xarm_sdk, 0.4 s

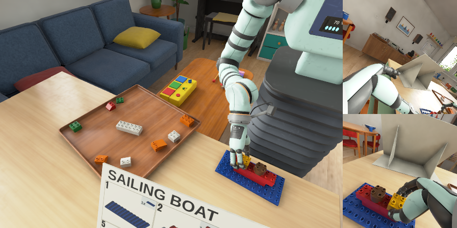R 383 -111 58, 2 45 -89, 99 -10 -3, 31, tips 13 17 104, 19 61 105, 4 62 105. L 362 279 152, 10 -98 -16, -99 -11 5, 81, tips 13 10 103, 18 -89 104, 3 -89 105. Base. Camera 754 -138 549, -61 -38 -70, -53 85 0
right.set_servo_cartesian([383.2, -111.5, 57.9, -178.3, -26.5, 83.6])
right.set_gripper_position(328)
right.move_thumb(12.8, 17.4, 104.0)
right.move_index(18.6, 60.6, 105.3)
right.move_middle(3.6, 61.5, 104.8)
left.set_servo_cartesian([362.1, 278.9, 152.3, 163.3, -80.6, -67.2])
left.set_gripper_position(850)
left.move_thumb(12.7, 10.3, 103.3)
left.move_index(17.8, -89.0, 104.3)
left.move_middle(3.4, -89.5, 105.3)
base.move(0.0, 0.0, 0.0)

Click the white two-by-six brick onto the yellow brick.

right.set_servo_cartesian([382.7, -111.0, 61.0, -178.3, -26.6, 83.5])
right.set_gripper_position(453)
right.move_thumb(12.8, 10.9, 104.0)
right.move_index(17.6, 66.2, 105.3)
right.move_middle(3.6, 66.6, 104.9)
left.set_servo_cartesian([361.7, 279.0, 152.4, 163.9, -80.6, -67.7])
base.move(0.0, -0.1, 0.0)
